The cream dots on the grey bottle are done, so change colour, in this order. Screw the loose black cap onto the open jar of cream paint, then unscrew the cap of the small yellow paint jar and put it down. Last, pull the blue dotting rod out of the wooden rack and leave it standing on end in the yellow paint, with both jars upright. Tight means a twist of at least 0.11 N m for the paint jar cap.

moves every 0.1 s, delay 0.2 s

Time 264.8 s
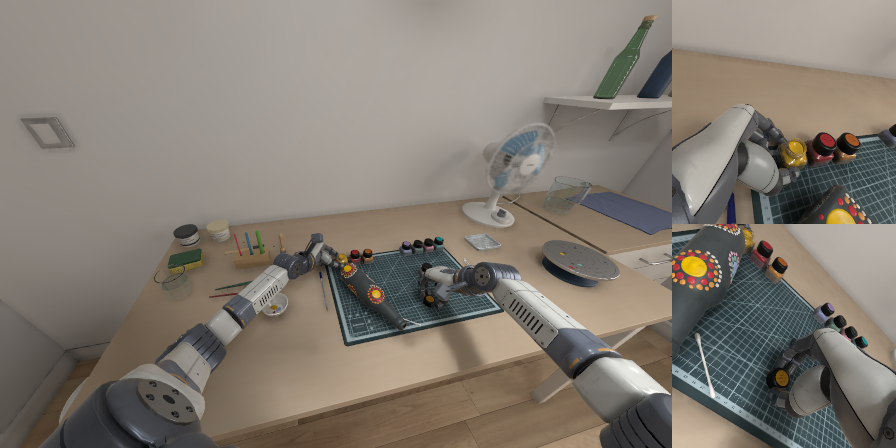C534 R567633349500600500469500595025t515528624i524567625m506567625r490543556l478542551e579572261 L502634388576563518523500403016t514475624i515432625m507455562r490457556l478458551e440601296

Rt500496500i500505500m500505500 Lt500504500i500496500
Rt500488500i500512500m501512500r500498502l500499501 Lt500511500i500489500m500501503r500501502l500501502
Ri499510500m501510500r500499504l500499503 Lt500512499i500487499m500501506r500501503l501502503
Rt500492500i500506500r500498507l501497504 Li500491500m500500507r500502507l501502506
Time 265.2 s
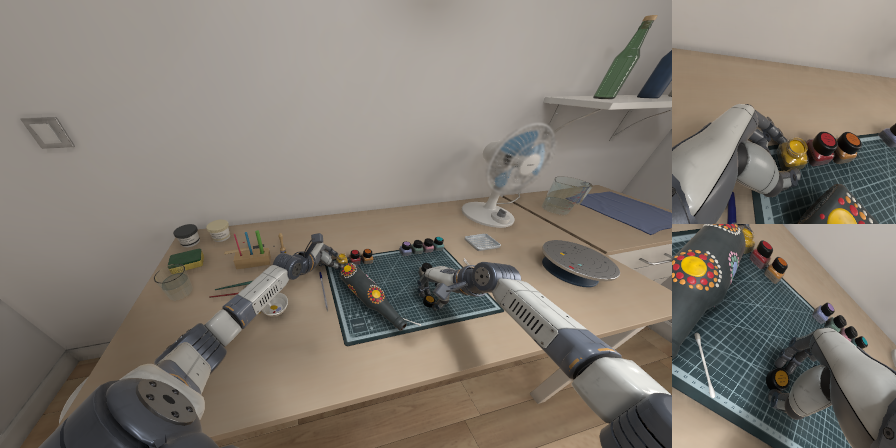C534 R567633349500600500469500595032t515524624i524571625m506571625r490543556l478542551e579572261 L502634388576563517523500403022t515479624i515429625m507455562r490457556l478458551e440601296

Rl501499506 Lt500502500i500499500m500500506r500501506l500500504
Rr500500504l500500504 Lt501498500m500500506l500500503
Rr500500502l500500503 Lr500500502l500500502
Rr500500502l500500502 Lt500498500r500500502l501500502
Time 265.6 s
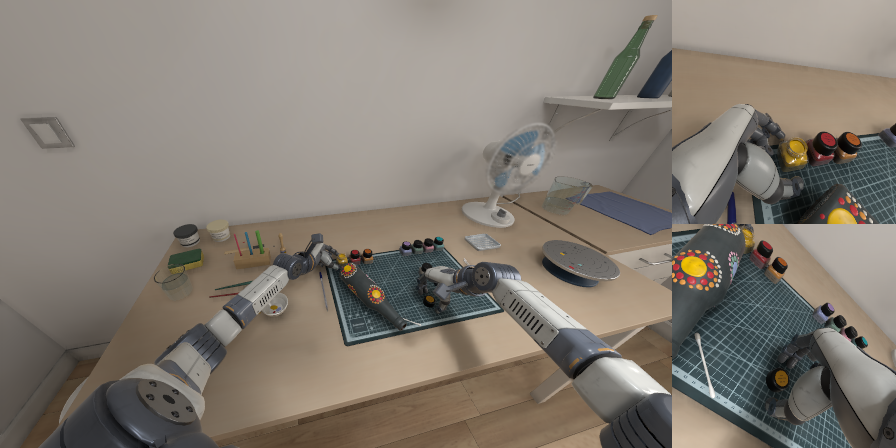C534 R567633349500600500469500595050t515514624i524579625m506579625r490541562l479539556e579572261 L502634388576563518523500403036t514489624i514419625m507456570r490460563l478460557e440601296

Lm500500501r500500502l501500502
Rr500500502 Lr500500502
Rr500499501l501500501 Ll500501501
R500497500r500499501 L499499500l500501501
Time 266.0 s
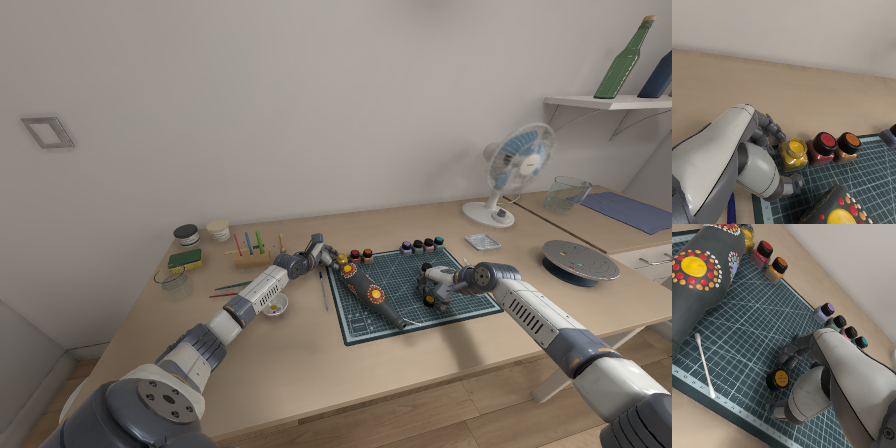C534 R567633349500600500469500595050t515514624i524579625m506579625r490541565l478539559e579572261 L502634388576563518523500403033t515486624i514420625m506456574r490460565l479460559e440601296

R500492500 L497497500
R501484499 L493492499
R501476498 L488485497500501501500
R504471493 L484477498501503504500
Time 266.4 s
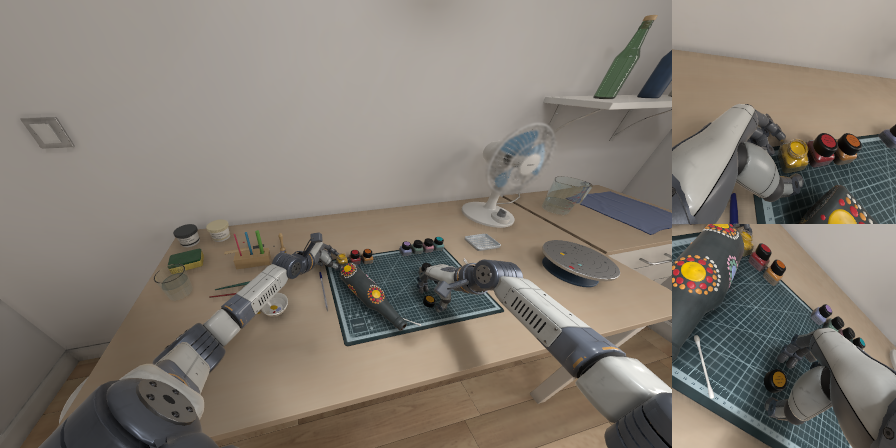C534 R570629347500600500470500595050t515514624i524579625m506579625r490540566l479539559e581569259 L505631387576563517522500402033t515486624i514420625m506456574r490460566l478461560e442599296

R508469486 L479469499501507508500
R514470478 L476463500502510512500
R519471470e532485470 L474459502503513516500
R522472465e531485468 L474457503503515518500
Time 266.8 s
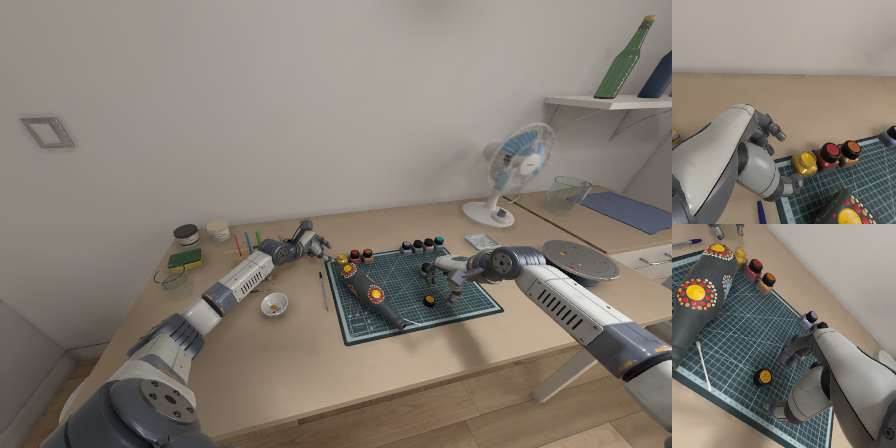C534 R572616343500600500470500595050t515514624i524579625m506579625r490540566l479539560e588564256 L496620386571569513515503401033t515486624i514420625m506456574r490460566l478461560e434593297

R523473464e527487467 L473456503503515518500
R520476469e520489471 L470463502503514518500
R517480474 L465471503503514517500
R512486482 L459479503503513516500
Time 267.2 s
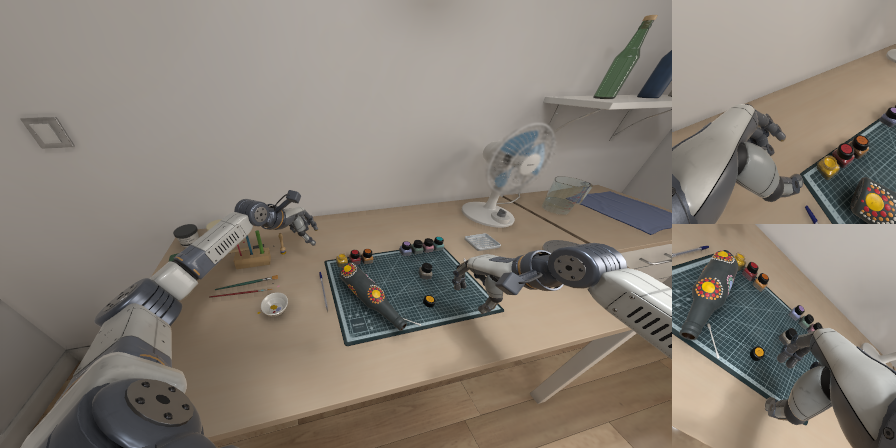C534 R579606330500600500469500595050t515514624i524579625m506579625r490540566l479539560e600560244 L481604388552585504493509401033t515486624i514420625m506456574r490460566l478461560e424579302

R506494491 L454489501503512515500
R502498497 L450494501503512515500
L448495502503512515500
L448496502503512515500
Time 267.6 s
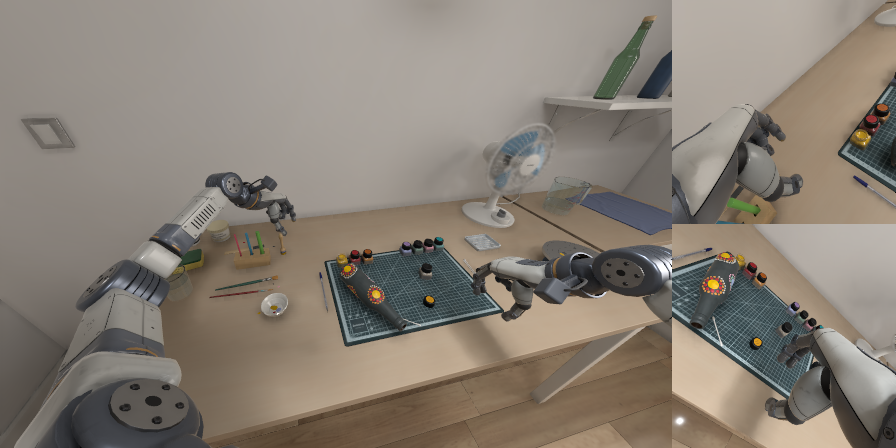C534 R583601324500600500469500595050t515514624i524579625m506579625r490540566l479539560e605558236 L461597389530595499472508404033t515486624i514420625m506456574r490460566l478461560e421571304

L448497501502512515500
L456498500502511513500
L466498500502508511500
L478499501502505507500
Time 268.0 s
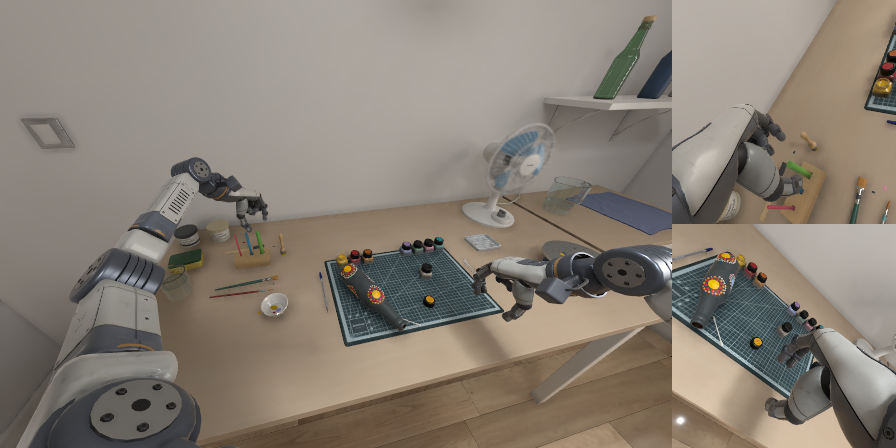C534 R584601323500600500469500595050t515514624i524579625m506579625r490540566l479539560e605558236 L438595389509600499454503411033t515486624i514420625m506456574r490460566l478461560e421565305

L489500501501503504500
hold
L500500500
hold
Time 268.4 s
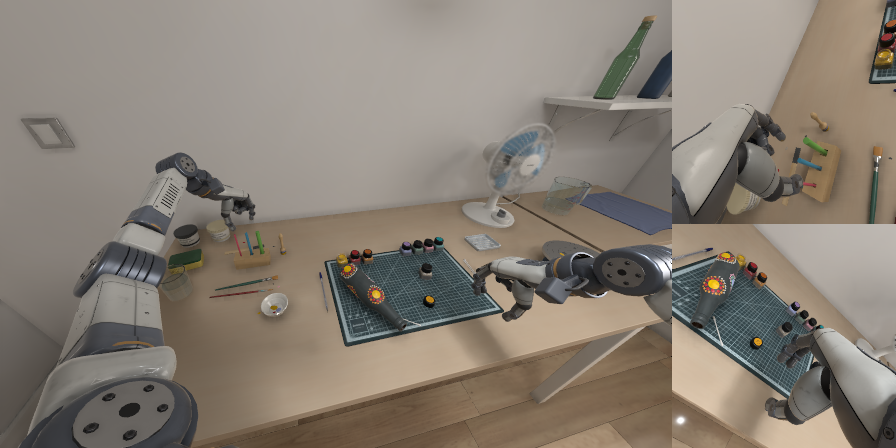C534 R584601323500600500469500595050t515514624i524579625m506579625r490540566l479539560e605558236 L429595389500600500447500415033t515486624i514420625m506456574r490460566l478461560e422563306

hold
hold
hold
hold
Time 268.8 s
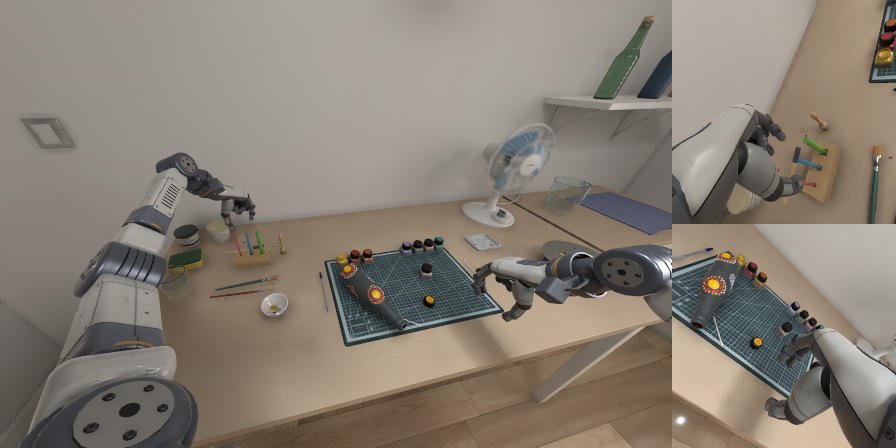C534 R583601323500600500469500595050t515514624i524579625m506579625r490540566l479539560e605558236 L429595389500600500447500415033t515486624i514420625m506456574r490460566l478461560e422563306

hold
hold
hold
hold
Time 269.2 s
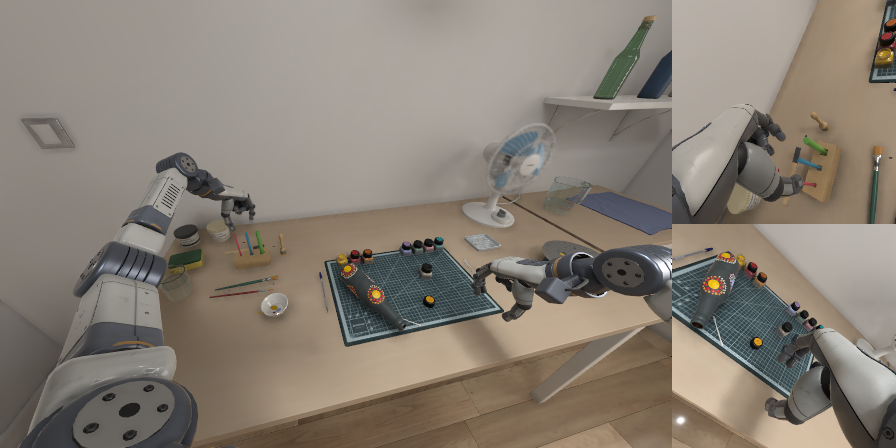C534 R583601323500600500469500595050t515514624i524579625m506579625r490540566l479539560e605558236 L429595389500600500447500415033t515486624i514420625m506456574r490460566l478461560e422563306

hold
hold
hold
hold
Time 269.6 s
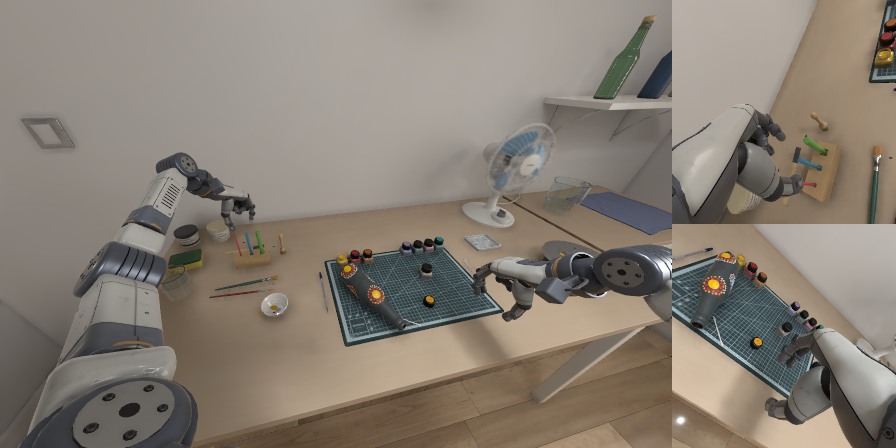C534 R583601323500600500469500595050t515514624i524579625m506579625r490540566l479539560e605558236 L429595389500600500447500415033t515486624i514420625m506456574r490460566l478461560e422563306

hold
hold
hold
hold
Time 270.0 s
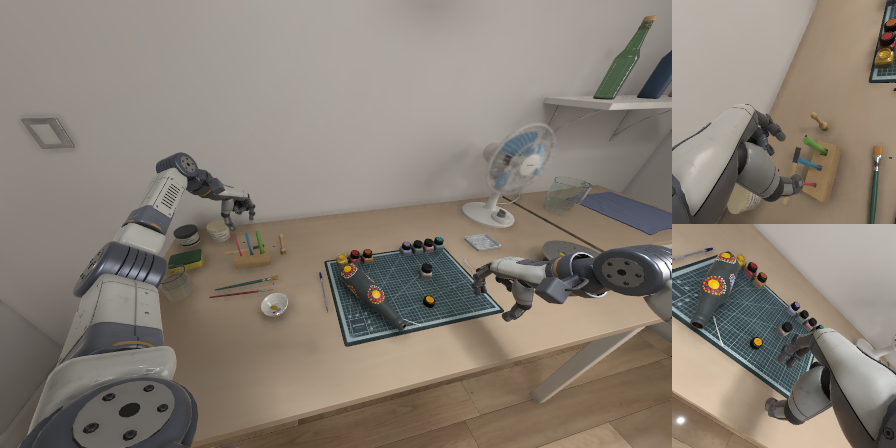C534 R583601323500600500469500595050t515514624i524579625m506579625r490540566l479539560e605558236 L429595389500600500447500415033t515486624i514420625m506456574r490460566l478461560e422563306

hold
hold
hold
hold
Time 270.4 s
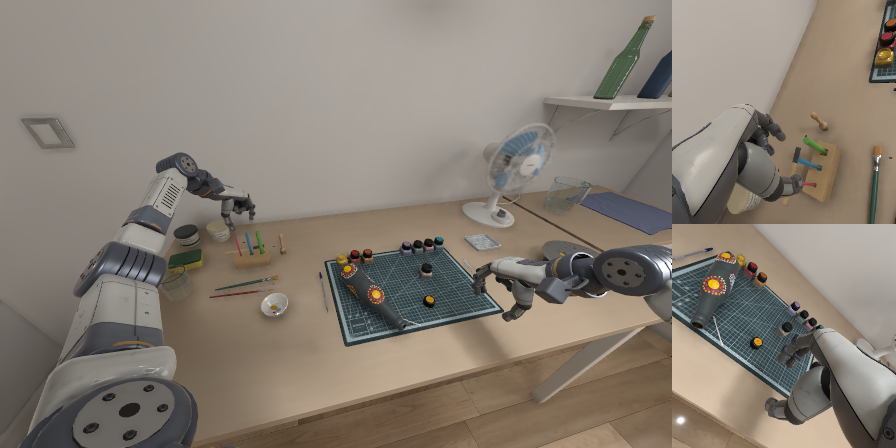C534 R583601323500600500469500595050t515514624i524579625m506579625r490540566l479539560e605558236 L429595389500600500447500415033t515486624i514420625m506456574r490460566l478461560e422563306

hold
hold
hold
hold
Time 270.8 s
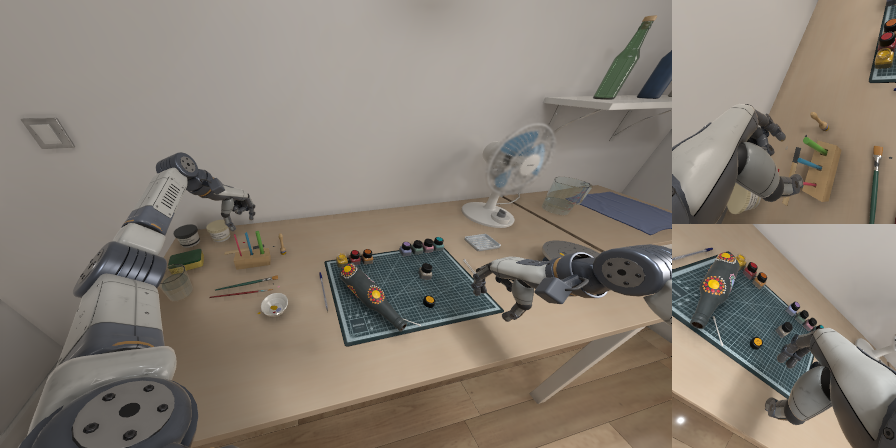C534 R583601323500600500469500595050t515514624i524579625m506579625r490540566l479539560e605558236 L429595389500600500447500415033t515486624i514420625m506456574r490460566l478461560e422563306

hold
hold
hold
hold
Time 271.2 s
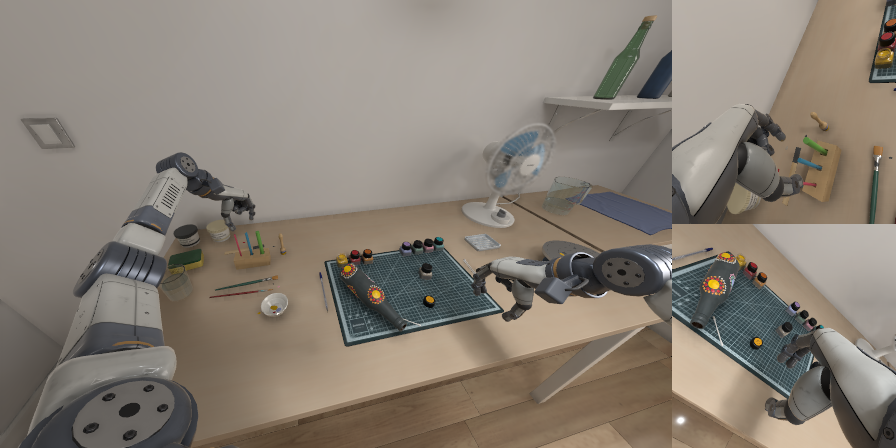C534 R583601323500600500469500595050t515514624i524579625m506579625r490540566l479539560e605558236 L429595389500600500447500415033t515486624i514420625m506456574r490460566l478461560e422563306

hold
hold
hold
hold
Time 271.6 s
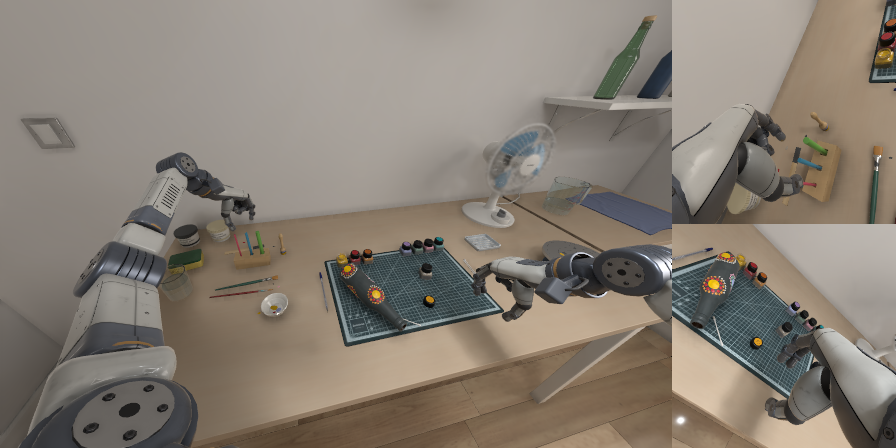C534 R583601323500600500469500595050t515514624i524579625m506579625r490540566l479539560e605558236 L429595389500600500447500415033t515486624i514420625m506456574r490460566l478461560e422563306

hold
hold
hold
hold
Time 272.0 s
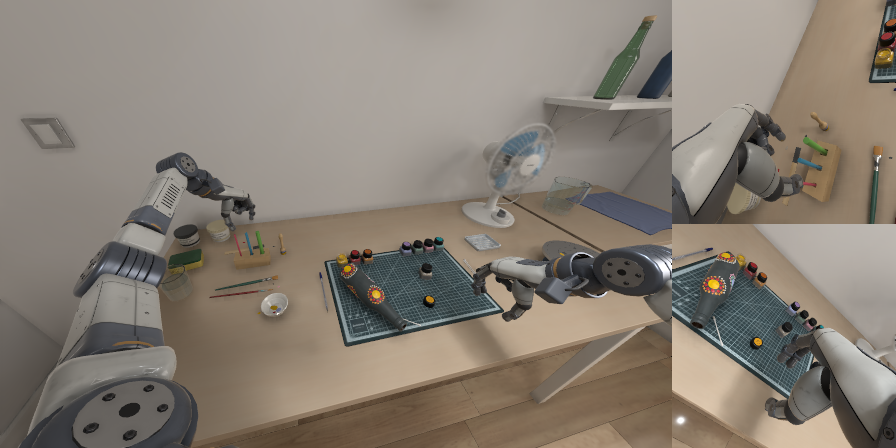C534 R583601323500600500469500595050t515514624i524579625m506579625r490540566l479539560e605558236 L429595389500600500447500415033t515486624i514420625m506456574r490460566l478461560e422563306

hold
hold
hold
hold
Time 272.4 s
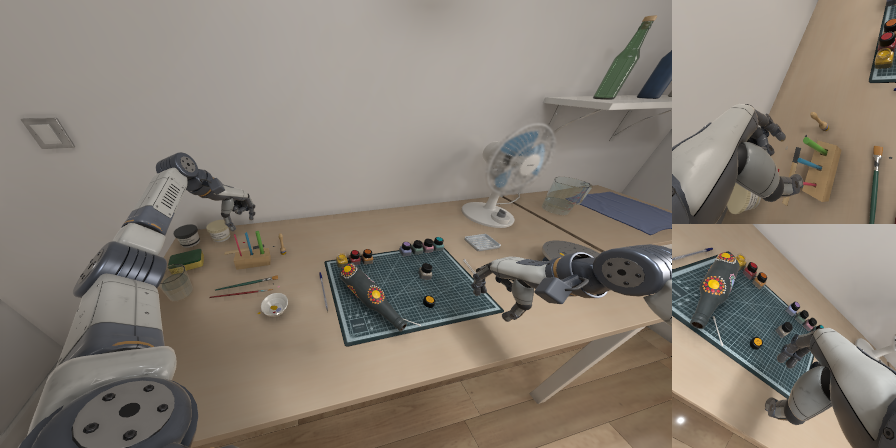C534 R583601323500600500469500595050t515514624i524579625m506579625r490540566l479539560e605558236 L429595389500600500447500415033t515486624i514420625m506456574r490460566l478461560e422563306

hold
hold
hold
hold
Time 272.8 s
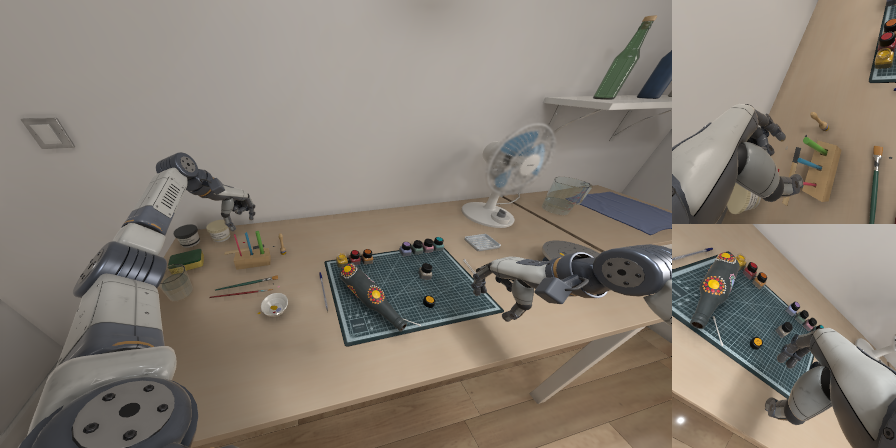C534 R583601323500600500469500595050t515514624i524579625m506579625r490540566l479539560e605558236 L429595389500600500447500415033t515486624i514420625m506456574r490460566l478461560e422563306

hold
hold
hold
hold
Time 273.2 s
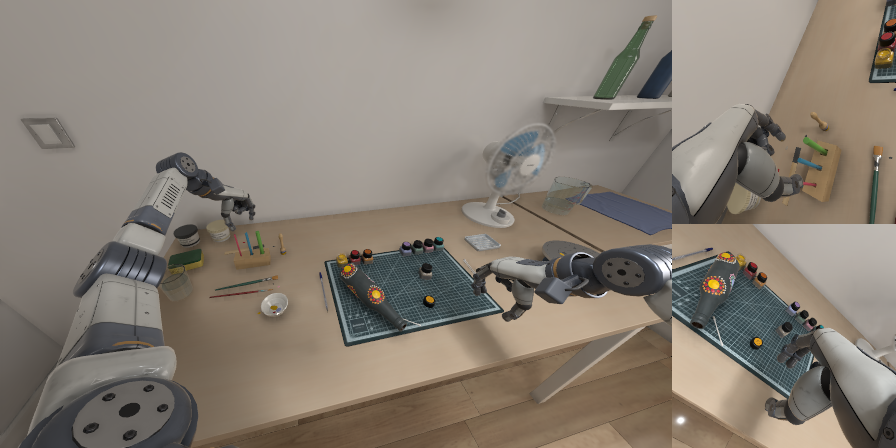C534 R583601323500600500469500595050t515514624i524579625m506579625r490540566l479539560e605558236 L429595389500600500447500415033t515486624i514420625m506456574r490460566l478461560e422563306

hold
L500501500500496500500t500494500i500506500
L500502500500492500500t500498500i500502500
L500504501500486500500t501494500i501506500m500500499r500500499l501500499
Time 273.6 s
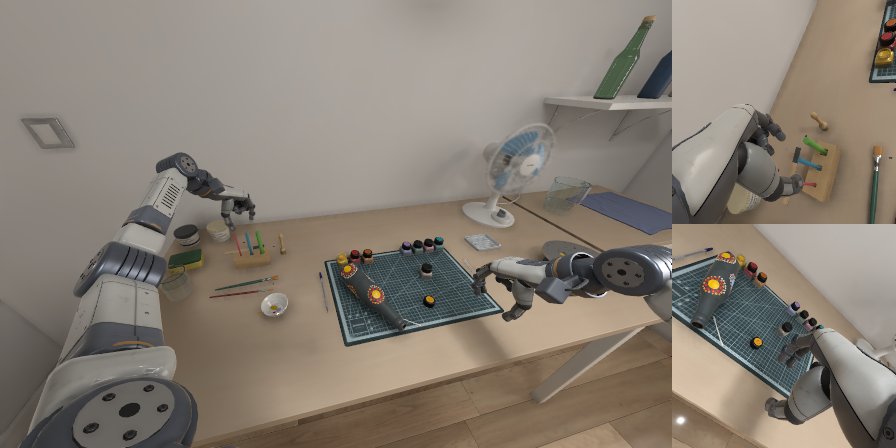C534 R584601323500600500469500595050t515514624i524579625m506579625r490540566l479539560e605558236 L429595389500600500449500414032t515485624i514421625m506456574r490460566l478461560e421563306

L501506501500482500500t500497500i500506500m500500501r500500501
L501507501500479500500
L500507501500477499500t500497500i500505500r500500501
L500507501500476499500t500497500i500504500
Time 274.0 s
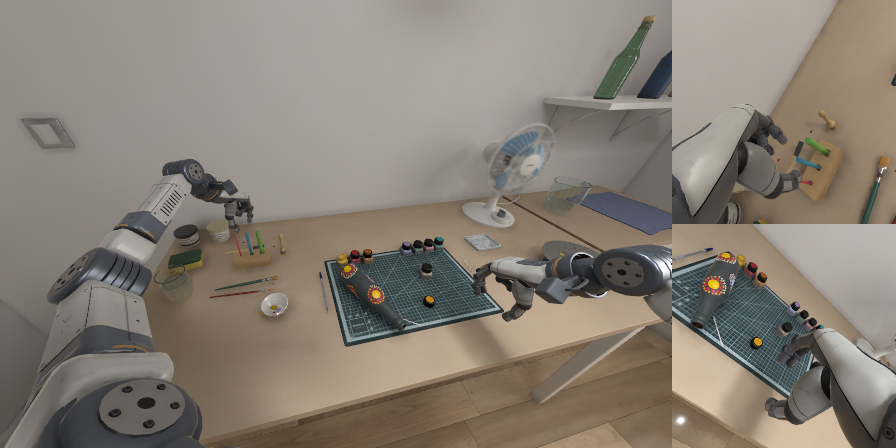C534 R583601323500600500469500595050t515514624i524579625m506579625r490540566l479539560e605558236 L429597389499600500468500405024t515481624i515427625m507456574r490460566l479461559e418563303

L500508501500476500500t500497500
L500508501500478500500t500497500
L500509501499480500500t500499500i500503499
L500510501499485499500t500495499i501507498m500500498r500500498
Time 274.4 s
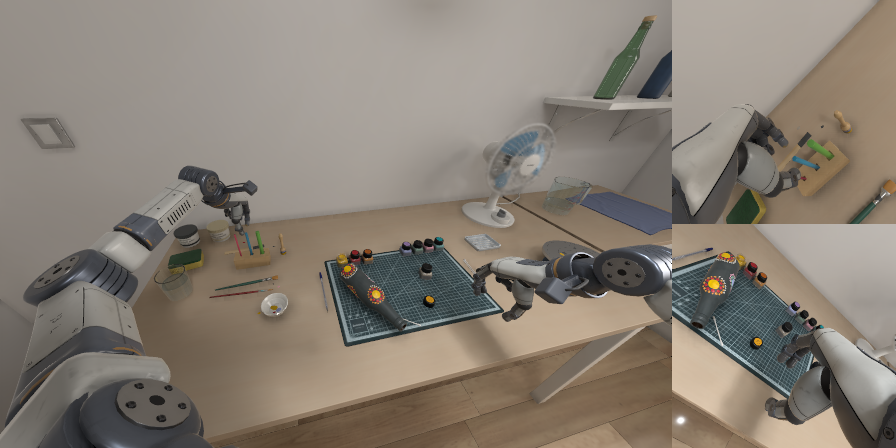C534 R584601323500600500469500595050t515514624i524579625m506579625r490540566l479539560e605558236 L429600390499600500503500400019t515478624i515431626m507456574r490460566l479461559e415562300

L500511501500491500500t500499500i500502500m499500500r500500499
L500512500500495500500t500495499i500504499m500500499r500500499
L500513500t501492499i501506499m500500497r500500497l500500498
L500510500500500500500t500500501i500497501m500500501r500500501l500500501
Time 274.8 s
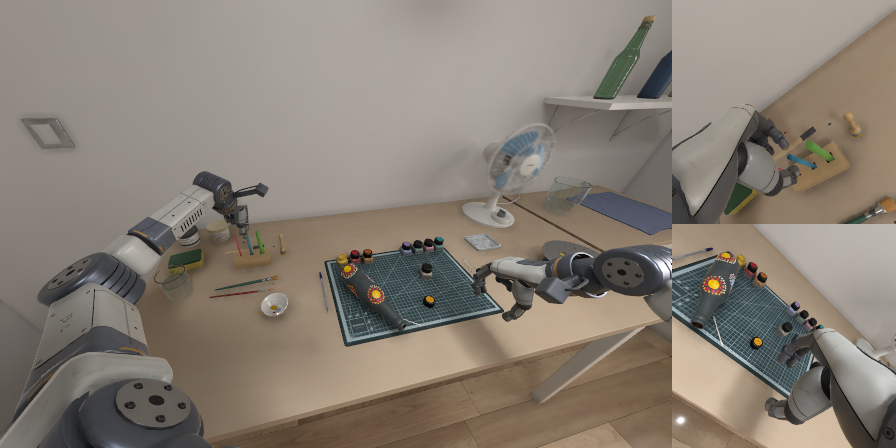C534 R583601323500600500469500595050t515514624i524579625m506579625r490540566l479539560e605558236 L429605390500600500523500403014t515474624i515435625m506457574r490460565l479461559e416565301

L500506500
Lt499505501i499493501m500500502r500500502
L500501500m500500501
hold
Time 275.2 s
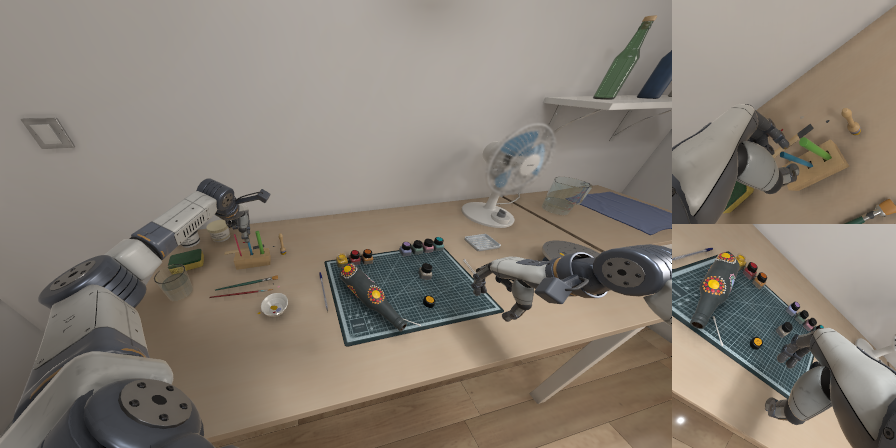C534 R584601323500600500469500595050t515514624i524579625m506579625r490540566l479539560e605558236 L429608390500600500523500403013t515473624i516433626m506457574r490460566l479461559e416565300

hold
hold
hold
hold
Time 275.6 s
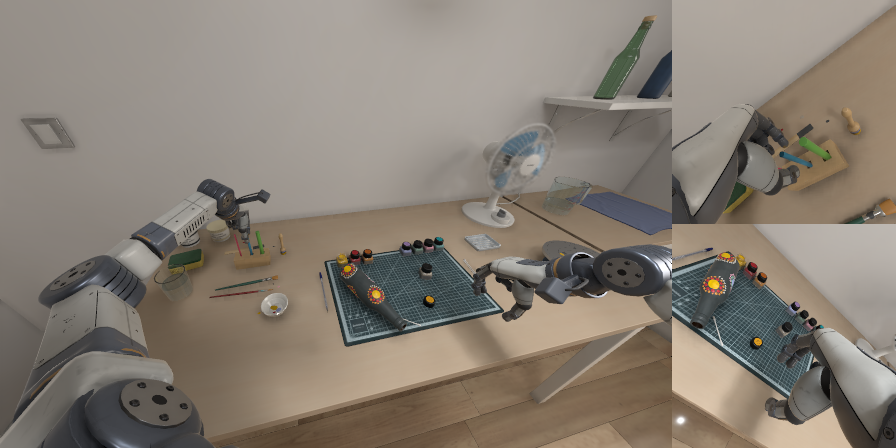C534 R583601323500600500469500595050t515514624i524579625m506579625r490540566l479539560e605558236 L429609390500600500523500403015t515475624i515432625m506457575r490460566l479461560e416565300

hold
hold
hold
hold
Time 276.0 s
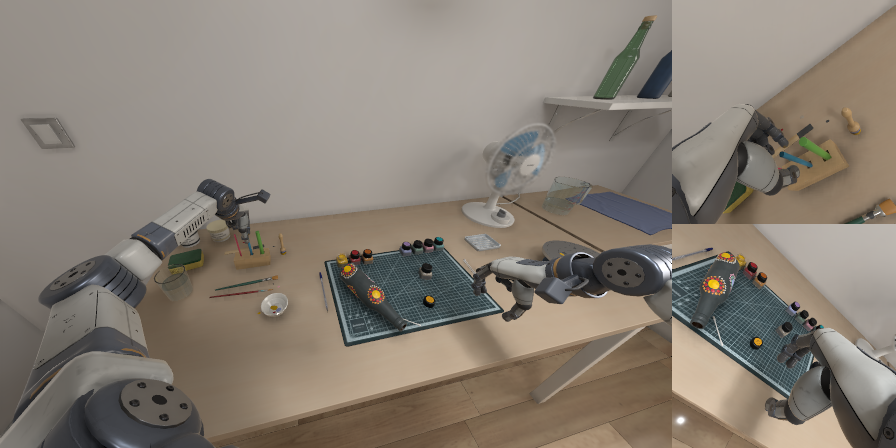C534 R583601323500600500469500595050t515514624i524579625m506579625r490540566l479539560e605558236 L429609390500600500523500403015t515475624i515432625m506457575r490460566l479461560e416566300

hold
hold
hold
hold
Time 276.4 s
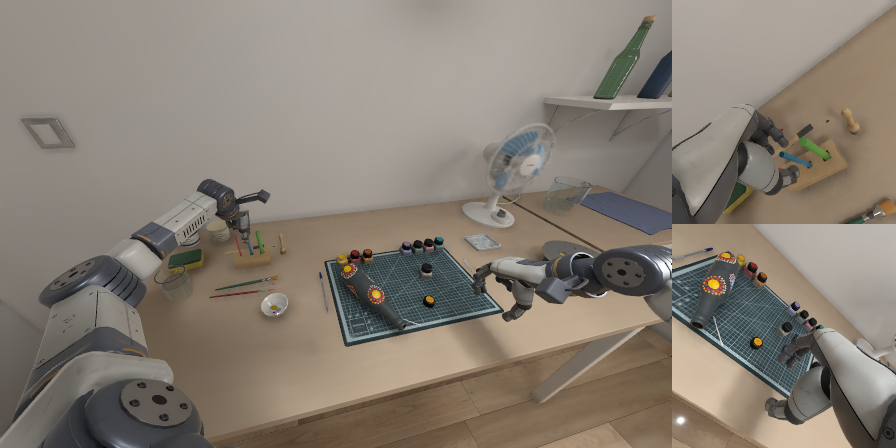C534 R583601323500600500469500595050t515514624i524579625m506579625r490540566l479539560e605558236 L429608390500600500523500403015t515475624i515432625m506457575r490460566l479461560e416566300

hold
hold
hold
hold
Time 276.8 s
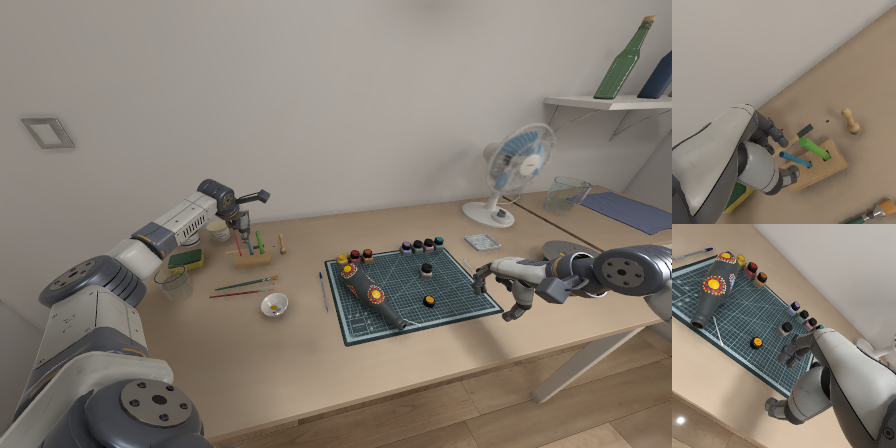C534 R583601323500600500469500595050t515514624i524579625m506579625r490540566l479539560e605558236 L429608390500600500523500403015t515475624i515432625m506457575r490460566l479461560e416566300

hold
hold
hold
hold
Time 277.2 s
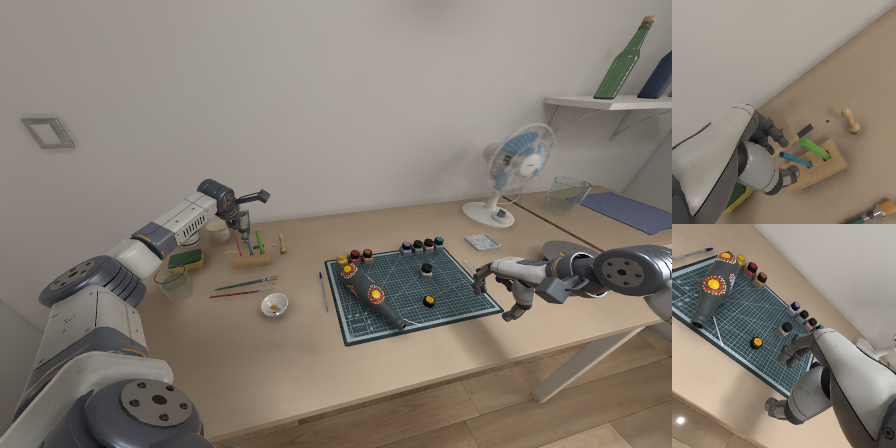C534 R583601323500600500469500595050t515514624i524579625m506579625r490540566l479539560e605558236 L429608390500600500523500403015t515475624i515432625m506457575r490460566l479461560e416565300

hold
hold
hold
hold
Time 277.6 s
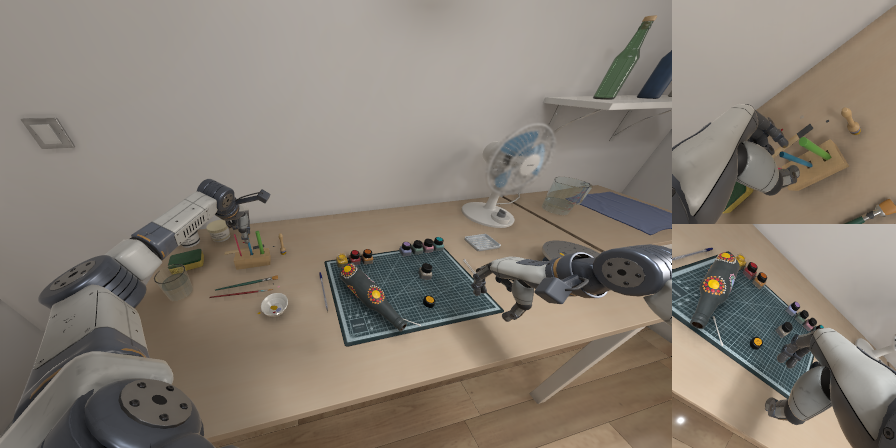C534 R583601323500600500469500595050t515514624i524579625m506579625r490540566l479539560e605558236 L429608390500600500523500403015t515475624i515432625m506457575r490460566l479461560e416565300

hold
hold
hold
hold
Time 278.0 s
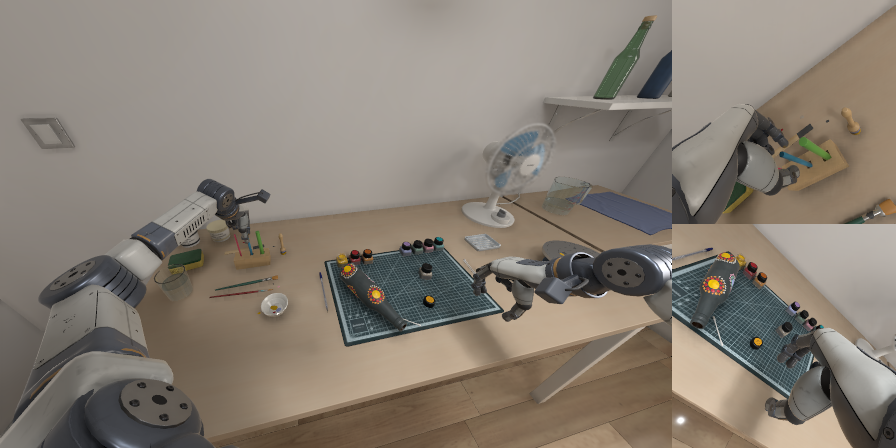C534 R583601323500600500469500595050t515514624i524579625m506579625r490540566l479539560e605558236 L429608390500600500523500403015t515475624i515432625m506457575r490460566l479461560e416565300

hold
hold
hold
hold
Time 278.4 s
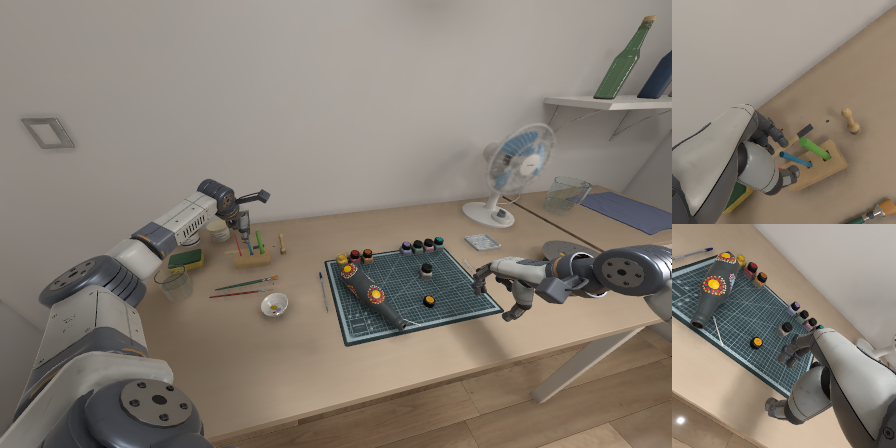C534 R583601323500600500469500595050t515514624i524579625m506579625r490540566l479539560e605558236 L429608390500600500523500403015t515475624i515432625m506457575r490460566l479461560e416565300

hold
hold
hold
hold
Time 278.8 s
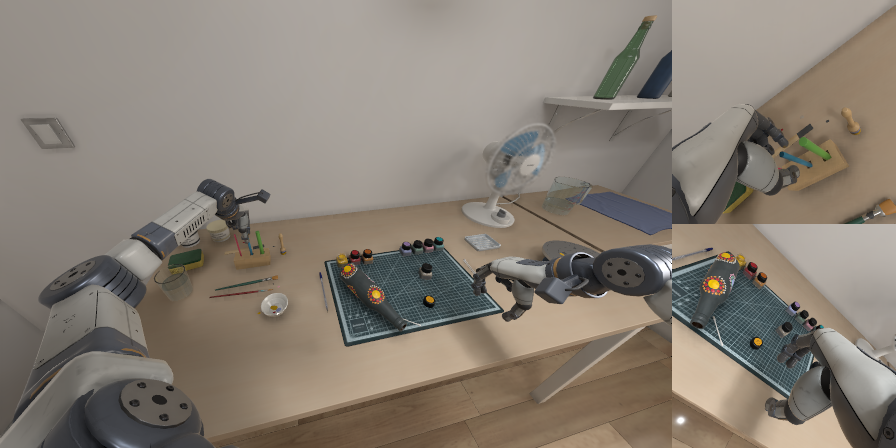C534 R583601323500600500469500595050t515514624i524579625m506579625r490540566l479539560e605558236 L429608390500600500523500403015t515475624i515432625m506457575r490460566l479461560e416565300

hold
hold
hold
hold
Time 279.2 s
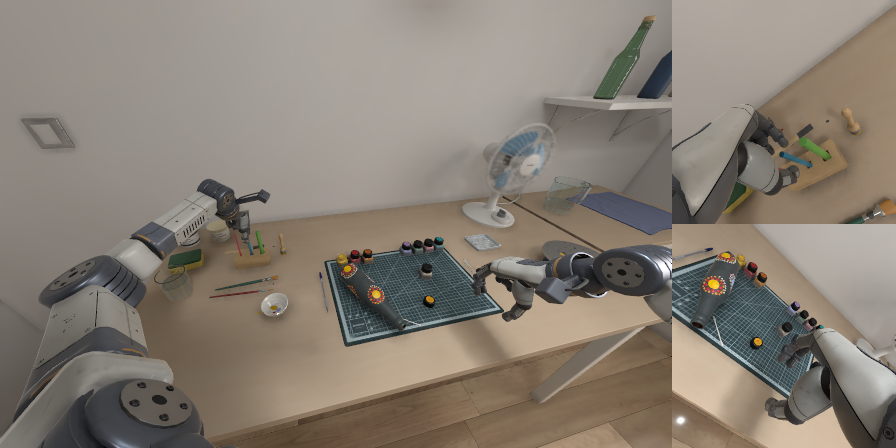C534 R583601323500600500469500595050t515514624i524579625m506579625r490540566l479539560e605558236 L429608390500600500523500403015t515475624i515432625m506457575r490460566l479461560e416565300

Lt500497500i500501500
Lt500495500i500504500
Lt500495500
Lt500495500i500504500
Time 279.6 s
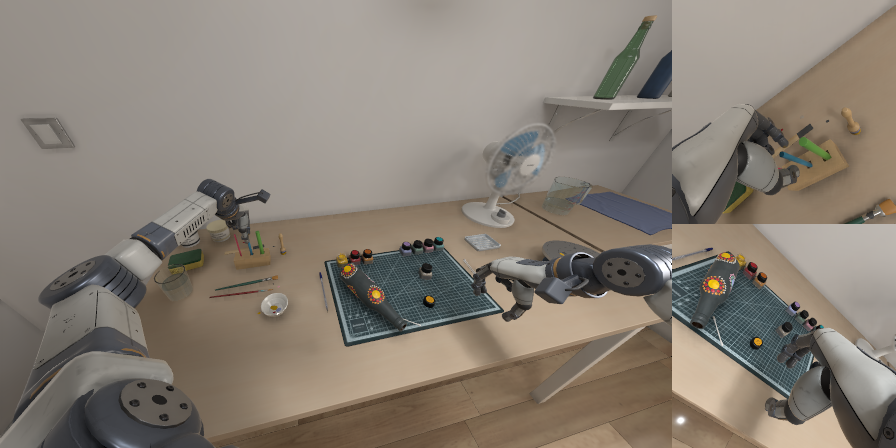C534 R583601323500600500469500595050t515514624i524579625m506579625r490540566l479539560e605558236 L429608390500600500523500403014t515474624i515432625m506457575r490460566l479461560e416565300

Lt500496500i500504500
Lt500496500i500504500
Lt500496500i500504500
Lt500496500i501505500
